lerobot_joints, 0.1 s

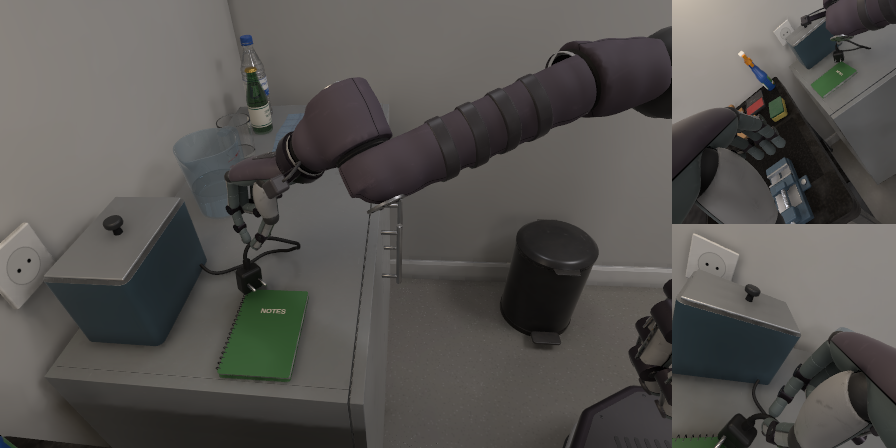R joints -17 72 2 39 -66 44 78, 909 -53 110, 26 7 -96, 87 -44 20, 0, tips 16 31 141, 16 49 142, 7 38 66, -9 36 57, -23 35 52. L joints -1 -14 16 126 -36 41 33, 476 226 270, 0 0 -100, -100 0 0, 114, tips 15 24 137, 21 -109 141, 4 -109 141, -13 -110 136, -28 -111 118. Torso joints 480. Camera 690 386 501, 16 -76 -63, -99 -13 -9
{"right_j1.pos": -16.6, "right_j2.pos": 72.0, "right_j3.pos": 1.6, "right_j4.pos": 39.0, "right_j5.pos": -66.5, "right_j6.pos": 43.6, "right_j7.pos": 77.6, "right_grip.pos": 0, "right_thumb_x.pos": 16.3, "right_thumb_y.pos": 31.0, "right_thumb_z.pos": 140.7, "right_index_x.pos": 15.9, "right_index_y.pos": 48.5, "right_index_z.pos": 142.4, "right_middle_x.pos": 6.7, "right_middle_y.pos": 38.0, "right_middle_z.pos": 65.6, "right_ring_x.pos": -9.0, "right_ring_y.pos": 36.3, "right_ring_z.pos": 57.4, "right_little_x.pos": -23.4, "right_little_y.pos": 35.2, "right_little_z.pos": 51.5, "left_j1.pos": -0.5, "left_j2.pos": -14.3, "left_j3.pos": 16.4, "left_j4.pos": 126.3, "left_j5.pos": -35.8, "left_j6.pos": 40.5, "left_j7.pos": 32.9, "left_grip.pos": 100, "left_thumb_x.pos": 15.0, "left_thumb_y.pos": 24.4, "left_thumb_z.pos": 137.4, "left_index_x.pos": 21.1, "left_index_y.pos": -109.2, "left_index_z.pos": 140.6, "left_middle_x.pos": 4.0, "left_middle_y.pos": -109.3, "left_middle_z.pos": 140.5, "left_ring_x.pos": -12.6, "left_ring_y.pos": -110.0, "left_ring_z.pos": 135.9, "left_little_x.pos": -28.1, "left_little_y.pos": -111.1, "left_little_z.pos": 118.1, "t1.pos": 480.0}

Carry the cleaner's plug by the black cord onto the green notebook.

{"right_j1.pos": -20.7, "right_j2.pos": 71.2, "right_j3.pos": -0.6, "right_j4.pos": 42.0, "right_j5.pos": -66.7, "right_j6.pos": 45.8, "right_j7.pos": 82.9, "right_grip.pos": 0, "right_thumb_x.pos": 16.6, "right_thumb_y.pos": 55.8, "right_thumb_z.pos": 132.5, "right_index_x.pos": 19.0, "right_index_y.pos": 24.0, "right_index_z.pos": 130.0, "right_middle_x.pos": 6.7, "right_middle_y.pos": 38.0, "right_middle_z.pos": 65.6, "right_ring_x.pos": -9.0, "right_ring_y.pos": 36.4, "right_ring_z.pos": 57.3, "right_little_x.pos": -23.4, "right_little_y.pos": 35.2, "right_little_z.pos": 51.4, "left_j1.pos": -0.5, "left_j2.pos": -14.3, "left_j3.pos": 16.4, "left_j4.pos": 126.3, "left_j5.pos": -35.8, "left_j6.pos": 40.5, "left_j7.pos": 32.9, "left_grip.pos": 100, "left_thumb_x.pos": 15.0, "left_thumb_y.pos": 24.4, "left_thumb_z.pos": 137.4, "left_index_x.pos": 21.1, "left_index_y.pos": -109.2, "left_index_z.pos": 140.6, "left_middle_x.pos": 4.0, "left_middle_y.pos": -109.3, "left_middle_z.pos": 140.5, "left_ring_x.pos": -12.6, "left_ring_y.pos": -110.0, "left_ring_z.pos": 135.9, "left_little_x.pos": -28.1, "left_little_y.pos": -111.1, "left_little_z.pos": 118.1, "t1.pos": 480.0}
